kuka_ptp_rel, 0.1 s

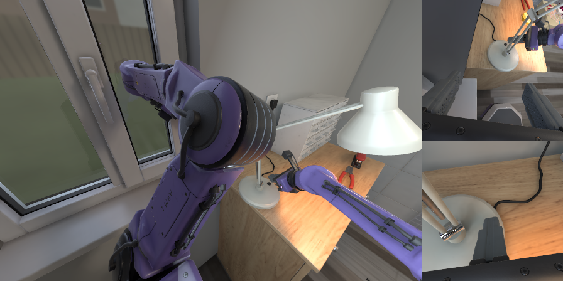R joints 115 -20 54 53 -13 -34 145, 559 284 62, 24 69 -68, 97 -13 21, 0. L joints 152 -17 -96 111 120 -142 138, 302 468 302, 62 -28 -73, -19 -96 20, 94. Torso joints 714. Camera 101 76 504, 48 71 -51, 83 -56 0

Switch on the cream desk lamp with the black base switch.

R: PTP_REL {A1 1.98, A2 3.04, A3 0.51, A4 4.50, A5 0.20, A6 0.81, A7 -0.62}
L: PTP_REL {A1 0.00, A2 0.08, A3 -0.01, A4 -0.03, A5 0.00, A6 -0.01, A7 -0.03}
